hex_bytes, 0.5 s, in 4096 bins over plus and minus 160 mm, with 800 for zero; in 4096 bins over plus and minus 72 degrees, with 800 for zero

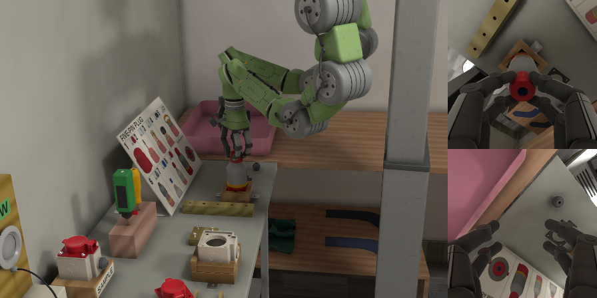R 7 672 1843, 0 100 0, 56 0 -83, 63, tips 19 -39 147, 18 40 146, -18 39 147, -18 -40 147. L 13 657 1590, 0 100 0, -49 0 87, 14, tips 19 15 144, 18 -16 145, -18 -12 144, -18 14 144. Base. Camera 1582, -1 37 93, 100 4 0

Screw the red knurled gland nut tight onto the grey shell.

80080080080080080080E8008008008008008008008008008008008008007FE7FC8017F6A17FFF8008008007FA7FD8078008008008067FE80C800800800
